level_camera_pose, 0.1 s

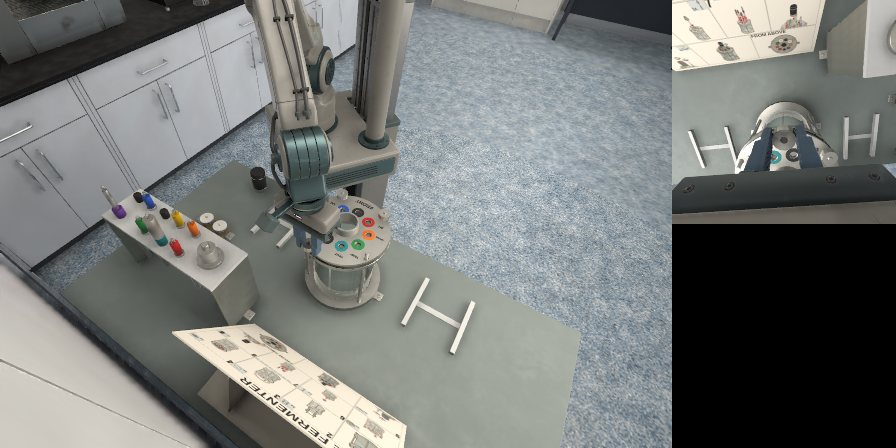R -38 547 398, 0 100 -1, -82 0 57, 27. Base. Camera 840, 2 77 64, 100 -3 0
R491637349500600499418500557027 B500500500

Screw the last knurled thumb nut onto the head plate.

R502637351500600499403500526000
